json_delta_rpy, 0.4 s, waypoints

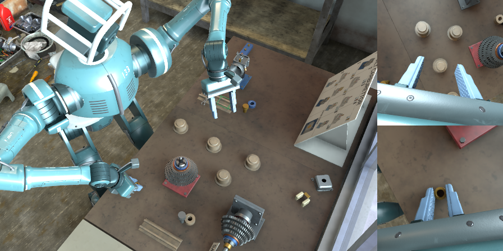R 370 -98 16, 1 50 -86, 100 1 1, 21. L 425 237 206, 40 -11 -91, -27 -96 -1, 57. Base. Camera 973 -362 1172, -47 39 -79, 63 78 0

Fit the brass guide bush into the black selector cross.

{"right": {"position": {"x": 31.0, "y": 53.3, "z": 130.0}, "rotation": {"roll": 0.4, "pitch": 0.1, "yaw": -18.0}, "grip": 0.14}, "left": {"position": {"x": 0.2, "y": 0.0, "z": -0.1}, "rotation": {"roll": 0.0, "pitch": -0.1, "yaw": 0.0}}, "base": {"forward": 0.0, "left": -0.2, "turn_left": 0.0}}
